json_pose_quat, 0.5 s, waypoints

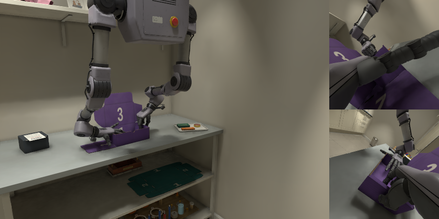R 273 -91 50, 1 9 -100, -6 99 9, 4, tips 16 37 123, 22 65 124, 5 46 61, -12 43 56, -28 40 51. L 267 102 -6, 8 -48 -88, 0 88 -48, 96, tips 122 -1 32, 28 -127 113, 5 -132 118, -18 -127 112, -48 -137 54. Base. Camera -894 579 461, 79 -57 -21, -58 -81 0
{"right": {"position": [0.273, -0.091, 0.050], "rotation": [0.004, -0.030, 0.998, 0.047], "gripper": 0.004, "thumb": [0.016, 0.037, 0.123], "index": [0.022, 0.065, 0.124], "middle": [0.005, 0.046, 0.061], "ring": [-0.012, 0.043, 0.056], "little": [-0.028, 0.040, 0.051]}, "left": {"position": [0.267, 0.102, -0.006], "rotation": [0.038, -0.007, 0.969, -0.246], "gripper": 0.096, "thumb": [0.122, -0.001, 0.032], "index": [0.028, -0.127, 0.113], "middle": [0.005, -0.132, 0.118], "ring": [-0.018, -0.127, 0.112], "little": [-0.048, -0.137, 0.054]}, "base": [0.000, 0.000, 0.000]}

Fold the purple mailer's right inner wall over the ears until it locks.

{"right": {"position": [0.270, -0.089, 0.047], "rotation": [-0.001, -0.029, 0.998, 0.052], "gripper": 0.000, "thumb": [0.018, 0.050, 0.118], "index": [0.022, 0.060, 0.124], "middle": [0.005, 0.045, 0.062]}, "left": {"position": [0.262, 0.104, -0.012], "rotation": [0.038, -0.008, 0.968, -0.248], "ring": [-0.018, -0.127, 0.113]}}
